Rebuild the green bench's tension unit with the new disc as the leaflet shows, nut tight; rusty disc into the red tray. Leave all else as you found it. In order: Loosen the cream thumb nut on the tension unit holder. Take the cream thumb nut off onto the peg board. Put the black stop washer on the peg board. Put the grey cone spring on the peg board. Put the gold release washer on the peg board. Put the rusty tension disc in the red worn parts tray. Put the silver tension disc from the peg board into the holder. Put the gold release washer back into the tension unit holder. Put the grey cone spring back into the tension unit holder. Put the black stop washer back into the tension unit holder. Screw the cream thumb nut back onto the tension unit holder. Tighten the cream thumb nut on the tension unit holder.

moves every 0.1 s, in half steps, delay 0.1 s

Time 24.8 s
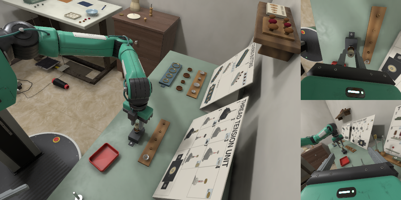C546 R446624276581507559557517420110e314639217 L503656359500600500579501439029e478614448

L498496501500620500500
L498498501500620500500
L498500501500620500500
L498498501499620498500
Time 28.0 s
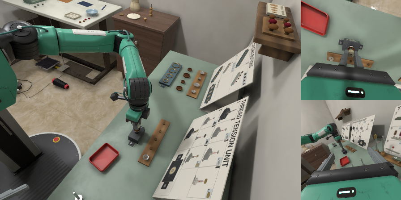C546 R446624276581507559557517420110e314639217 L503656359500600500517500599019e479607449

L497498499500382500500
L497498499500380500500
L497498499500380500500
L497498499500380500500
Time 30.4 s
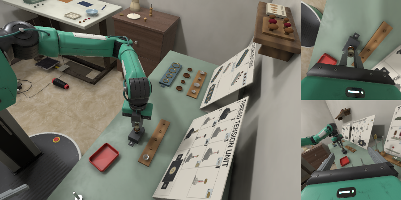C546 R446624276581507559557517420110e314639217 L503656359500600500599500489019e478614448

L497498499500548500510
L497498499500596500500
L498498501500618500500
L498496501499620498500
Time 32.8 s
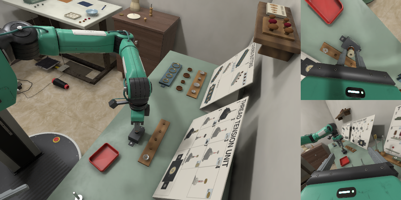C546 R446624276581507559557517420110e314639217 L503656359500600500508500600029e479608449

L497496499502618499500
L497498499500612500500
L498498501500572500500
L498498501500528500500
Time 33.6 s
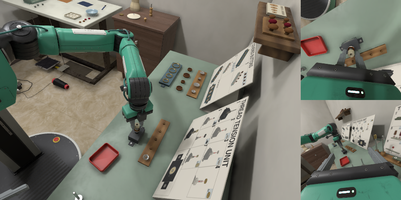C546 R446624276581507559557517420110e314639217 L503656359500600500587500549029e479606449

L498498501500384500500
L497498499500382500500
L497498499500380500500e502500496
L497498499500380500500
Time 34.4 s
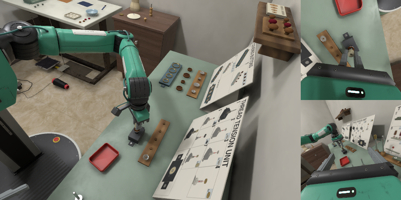C546 R446624276581507559557517420110e314639217 L503656359500600500436500577020e479608449

L497498499500378500500
L497498499500380500500
L497498499498382501500
L497498499498380501500
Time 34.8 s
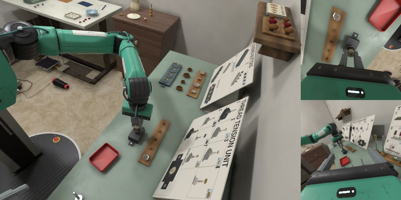C546 R446624276581507559557517420110e314639217 L503656359500600500400500501020e478610449

L497498499498380501500e501502497
L497498499500380500500
L497498499498380501500
L497498499498380501500
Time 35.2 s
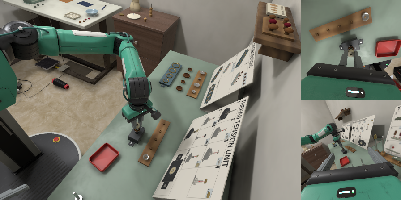C546 R446624276581507559557517420110e314639217 L503656359500600500427500432020e478610449

L497498499498380501500
L497498499498382501500
L497498499498380501500
L497498499498380501500
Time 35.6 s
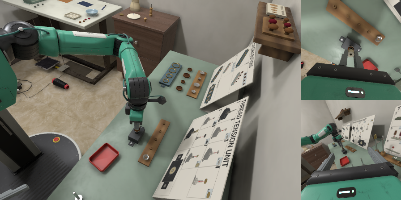C546 R446624276581507559557517420110e314639217 L503656359501600500506500400020e478612448

L497498499498380501500
L498498501498382501500e501502497
L498498501498382501500
L498498501498388501500
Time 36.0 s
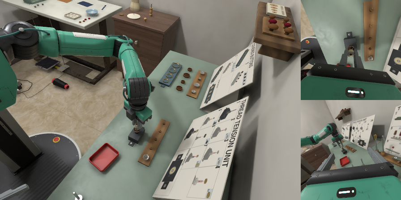C546 R446624276581507559557517420110e314639217 L503655359500600500579500439020e478613448

L498498501500428500500
L498498501500470500500
hold
hold
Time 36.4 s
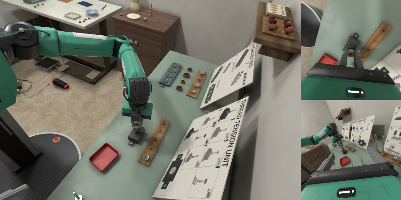C546 R446624276581507559557517420110e314639217 L503655359500600500599500489020e478614448

hold
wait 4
L498498501500548500510
L498498501500598500500
L498498501500618500500
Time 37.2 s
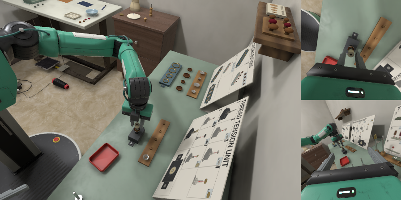C546 R446624276581507559557517420110e314639217 L503656359500600500594500467030e478614448

L498498501500620500500
L498498501499620498500
L498498501499618498500
L498498501500620500500
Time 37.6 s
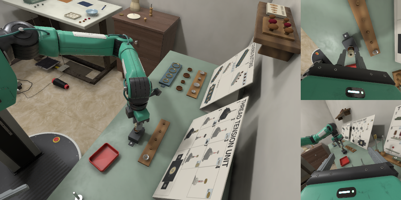C546 R446624276581507559557517420110e314639217 L503656359500600500536500407030e478613448

L499498498500620500500
L499498498499618498500
L498498501499620498500e503488501
L498496501499620498500
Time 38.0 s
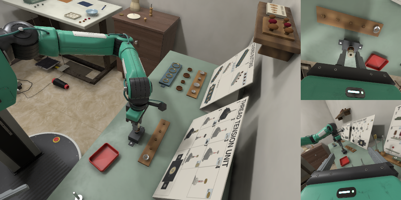C546 R446624276581507559557517420110e314639217 L503656359500600500452500412030e478612448

L498496501500620500500
L497498499500620500500
L497500499500620500500
L497498499499618498500
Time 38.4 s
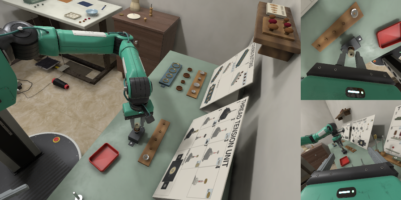C546 R446624276581507559557517420110e314639217 L503656359500600500402500481030e478610449

L498498501499620498500
L498498501500620500500
L498498501500618500500
L497496499500620500500
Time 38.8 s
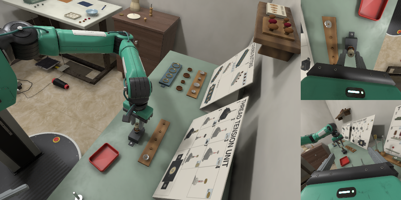C546 R446624276581507559557517420110e314639217 L503656359500600500422500563030e478609449

L497498499499620498500e503488498
L498498501499618498500
L498498501502620499500
L498498501502620499500
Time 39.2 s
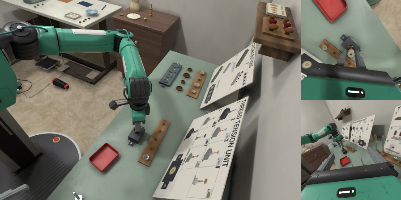C546 R446624276581507559557517420110e314639217 L503655359500600500497500600030e479607449

L497498499500620500500
L498498501500618500500
L498498501500610500500
L498498501500570500500
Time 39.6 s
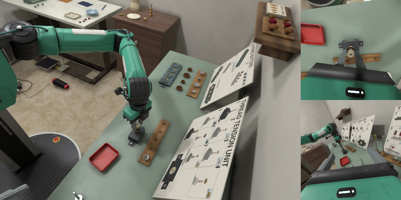C546 R446624276581507559557517420110e314639217 L503656359500600500574500567030e479606449

L498498501500528500500
hold
hold
L497496499500450500470
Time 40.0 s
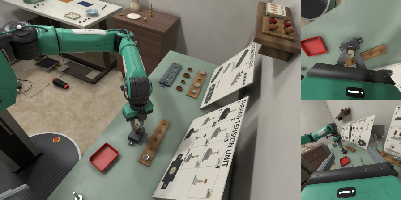C546 R446624276581507559557517420110e314639217 L503656359500600500587500549030e479606449

L497496499500402500500
L497498499500382500500
L498498501500382500500
L498498501500380500500
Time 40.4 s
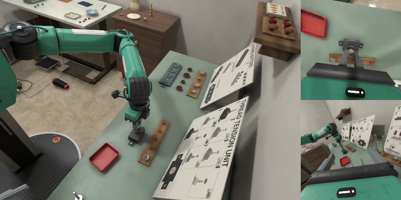C546 R446624276581507559557517420110e314639217 L503655359500600500539500592019e479607449

L498498501500380500500e501502497
L498498501500380500500
L498498501500382500500
L498498501500382500500
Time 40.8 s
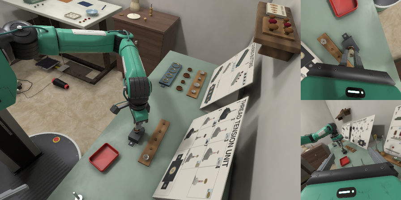C546 R446624276581507559557517420110e314639217 L503655359500600500445500584019e479608449

L498498501500380500500
L498498501500380500500
L498498501500380500500
L498498501500380500500e502500496
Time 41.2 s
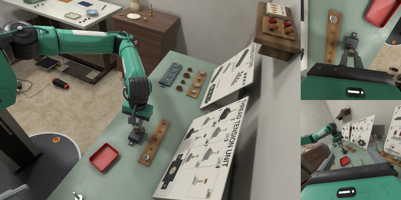C546 R446624276581507559557517420110e314639217 L503655359500600500403500523019e478609449

L498498501500380500500
L498498501498380501500
L498498501498380501500
L498498501498380501500
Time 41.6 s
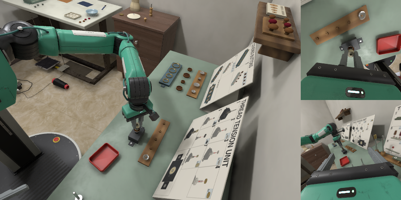C546 R446624276581507559557517420110e314639217 L503655359500600500420500440019e478610449

L498498501500380500500
L498498501500380500500
L498498501498380501500
L498498501498380501500
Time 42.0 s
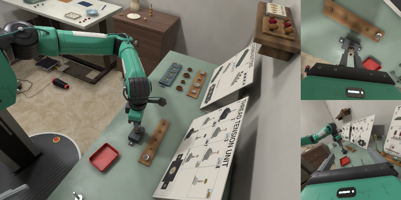C546 R446624276581507559557517420110e314639217 L503655359500600500505500400019e478612448

L498498501498380501500
L498498501500382500500
L498498501500380500500e501504497
L498498501498380501500
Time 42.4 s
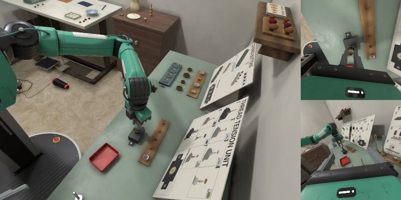C546 R446624276581507559557517420110e314639217 L503655359500600500573500431019e478613448

L498498501500388500500
L498498501500428500500
hold
L498498501500496500500
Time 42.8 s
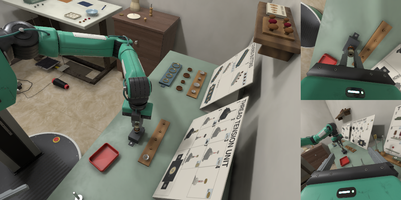C546 R446624276581507559557517420110e314639217 L503655359500600500599500489019e478614448

hold
L498498501500508500510
L498498501500548500500
L498498501500594500500
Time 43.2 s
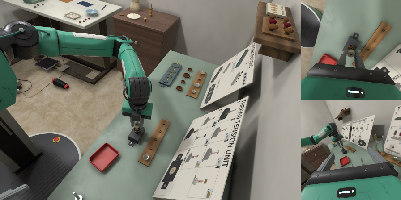C546 R446624276581507559557517420110e314639217 L503655359500600500599500483029e478614448

L498498501500616500500
L497498499500620500500
L497498499500620500500
L498498501499620498500
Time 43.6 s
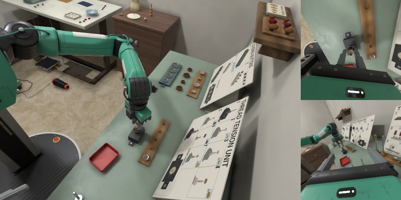C546 R446624276581507559557517420110e314639217 L503655359500600500555500416029e478613448

L498498501499620498500
L498498501500620500500
L500498500500620500500e504486500
L500498500499622498500
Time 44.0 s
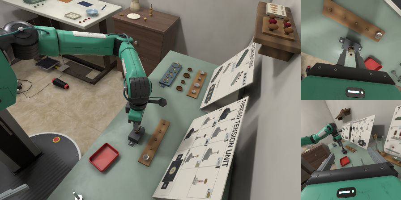C546 R446624276581507559557517420110e314639217 L503655359499600500471500404029e478612448

L498496501499620498500
L496498500500620500500
L497498499500620500500
L497498499500620500500
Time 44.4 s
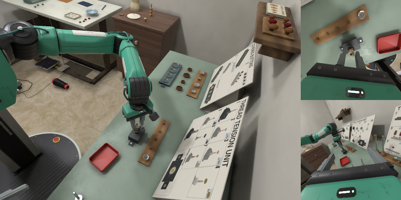C546 R446624276581507559557517420110e314639217 L503655359500600500408500461029e478609449

L497498499500620500500
L498498501499620498500
L498498501499620498500
L498498501500620500500
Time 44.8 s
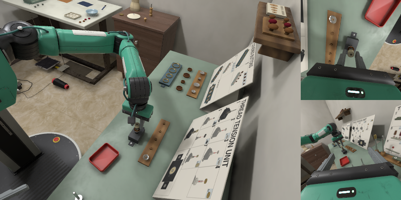C546 R446624276581507559557517420110e314639217 L503655359500600500411500545029e479609449

L497498499500620500500
L497498499500620500500
L498498501500620500500
L498498501500620500500e503490498
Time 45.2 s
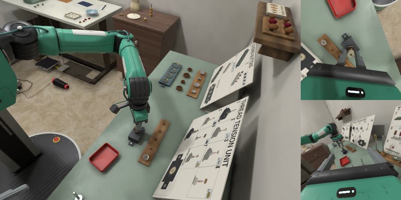C546 R446624276581507559557517420110e314639217 L503655359500600500478500597029e479608449

L498498501499620498500
L498496501499614498500
L498498501500572500500
hold
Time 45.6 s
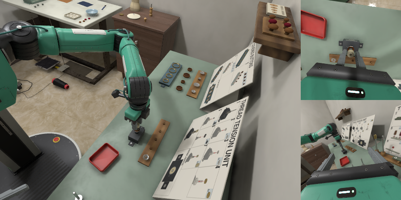C546 R446624276581507559557517420110e314639217 L503655359500600500558500581029e479606449

L499498498502504499500
hold
hold
L497498502500450500471
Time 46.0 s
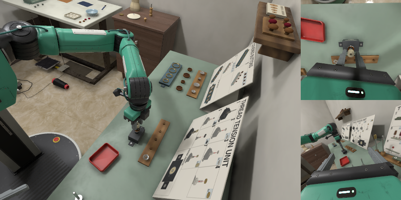C546 R446624276581507559557517420110e314639217 L503655359500600500560500580029e479606449

L498498501500402500500
L498498501500382500500
L498498501500380500500
L498498501500380500500
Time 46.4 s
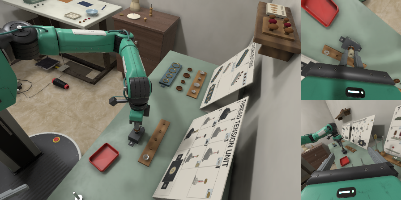C546 R446624276581507559557517420110e314639217 L503655359500600500487500599019e479608449

L498498501500380500500
L498498501500380500500
L498498501500378500500e501502497
L498498501500380500500
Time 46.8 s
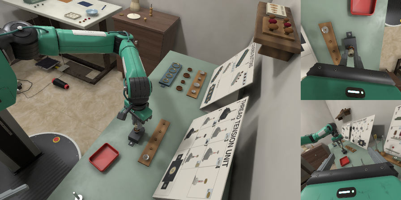C546 R446624276581507559557517420110e314639217 L503655359500600500422500562019e479609449

L498498501500380500500
L498498501500380500500
L500498500500380500500
L500498500500380500500
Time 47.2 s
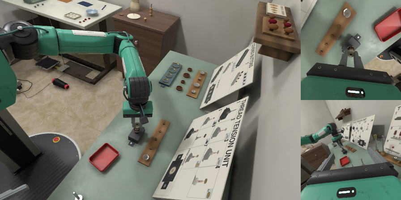C546 R446624276581507559557517420110e314639217 L503655359500600500402500480019e478609449

L500498500500380500500
L500498500500380500500
L500498500500380500500e502500499
L500498500500380500500
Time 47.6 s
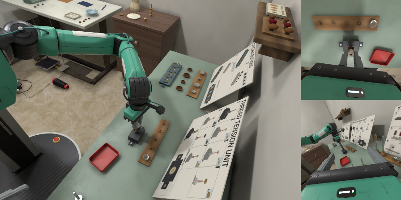C546 R446624276581507559557517420110e314639217 L503655359500600500452500412019e478611448

L500498500500380500500
L500498500500380500500
L500498500500380500500
L501496502500380500500
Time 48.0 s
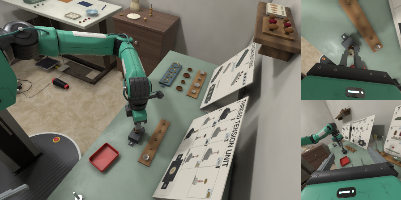C546 R446624276581507559557517420110e314639217 L503655359500600500537500407019e478612448

L501494502500380500500
L498492501500380500500
L498494501500388500500
L498494501500428500500
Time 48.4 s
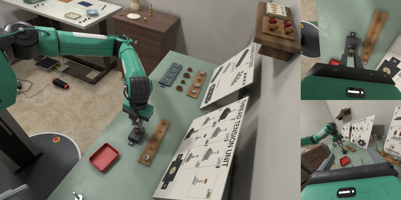C546 R446624276581507559557517420110e314639217 L503654359500600500595500468019e478613448

L498496501500474500500
hold
hold
L498486501
L498472501
